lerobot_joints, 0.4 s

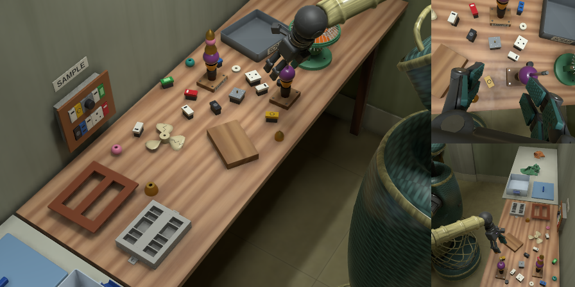R joints 145 61 38 132 83 68 80, 625 -319 211, 40 -11 -91, -25 -97 0, 72. Torso joints 530. Camera -86 901 1396, 42 -53 -73, -80 -60 -3
{"j1.pos": 145.5, "j2.pos": 60.8, "j3.pos": 37.8, "j4.pos": 131.9, "j5.pos": 82.6, "j6.pos": 68.1, "j7.pos": 79.7, "grip.pos": 64, "t1.pos": 530.0}

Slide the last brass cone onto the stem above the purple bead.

{"j1.pos": 139.9, "j2.pos": 49.9, "j3.pos": 43.7, "j4.pos": 130.7, "j5.pos": 84.7, "j6.pos": 61.8, "j7.pos": 80.2, "grip.pos": 64, "t1.pos": 530.0}
